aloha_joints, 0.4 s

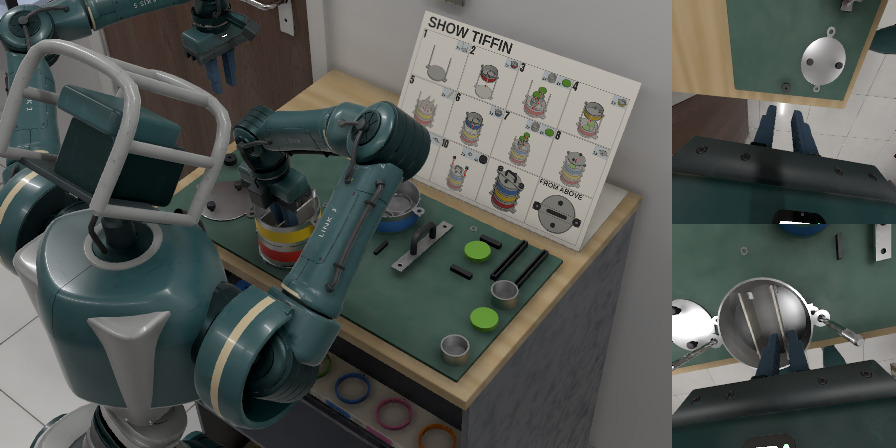R joints 127 2 -113 105 -66 64 91, 370 49 100, 16 -1 -99, 0 -100 0, 13. L joints 130 45 -123 82 -63 92 -68, 504 306 198, 0 0 -100, -99 13 -1, 22. Torso joints 360. Base. Camera -457 -809 1177, 55 49 -68, 63 -77 -6
[2.272, 0.789, -2.139, 1.428, -1.099, 1.604, -1.188, 0.20, 2.221, 0.039, -1.980, 1.829, -1.150, 1.117, 1.590, 0.12, 0.360, 0.000, 0.000, 0.000]

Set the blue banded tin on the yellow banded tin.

[2.272, 0.789, -2.139, 1.427, -1.099, 1.605, -1.189, 0.20, 2.315, 0.094, -1.893, 1.774, -1.029, 1.247, 1.497, 0.48, 0.360, 0.000, 0.000, 0.000]
